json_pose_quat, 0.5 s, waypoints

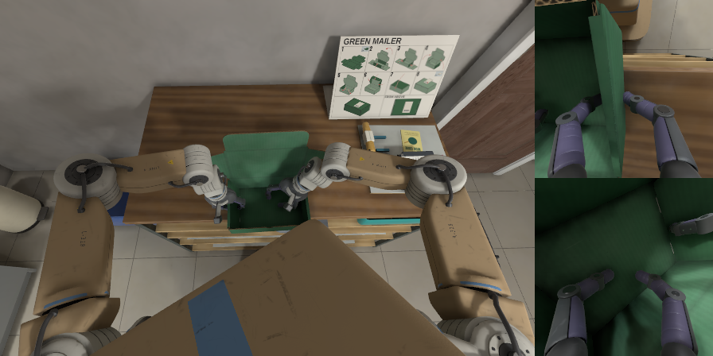R 396 -18 26, -2 47 -88, 48 78 40, 31, tips 0 -23 145, 0 25 146. L 376 140 24, 0 -10 -99, -4 99 -10, 20, tips 0 5 144, 0 -32 145. Base. Camera 118 21 810, 42 -2 -91, -3 -100 0
{"right": {"position": [0.396, -0.018, 0.026], "rotation": [0.068, -0.238, -0.941, -0.231], "gripper": 0.031, "thumb": [0.000, -0.023, 0.145], "index": [0.000, 0.025, 0.146]}, "left": {"position": [0.376, 0.140, 0.024], "rotation": [0.001, -0.019, 0.998, -0.051], "gripper": 0.020, "thumb": [0.000, 0.005, 0.144], "index": [0.000, -0.032, 0.145]}, "base": [0.000, 0.000, 0.000]}

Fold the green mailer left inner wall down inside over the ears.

{"right": {"position": [0.395, -0.019, 0.012], "rotation": [0.065, -0.238, -0.940, -0.235], "gripper": 0.056, "thumb": [0.000, -0.047, 0.150]}, "left": {"position": [0.376, 0.137, 0.026], "rotation": [0.002, -0.018, 0.998, -0.053], "gripper": 0.000, "thumb": [0.000, -0.021, 0.131], "index": [0.000, -0.003, 0.136]}}
